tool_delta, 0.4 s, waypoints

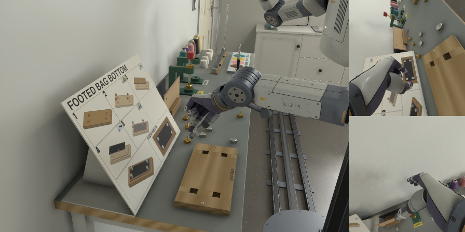R 119 56 1393, -53 57 -62, -71 11 70, 96, tips 15 -12 123, 21 106 124, 4 106 125, -13 107 122, -28 104 102. L 57 408 760, -54 84 -3, 10 3 -99, 7, tips 15 -31 125, 15 -62 125, 6 -43 75, -10 -40 66, -22 -39 60. Base. Camera 515, 1 43 90, 100 -2 0

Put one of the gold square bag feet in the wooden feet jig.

R500500500500500500500 L533395540477496453501t500500500i500499500m500500500r500500500l501501500 B500500500
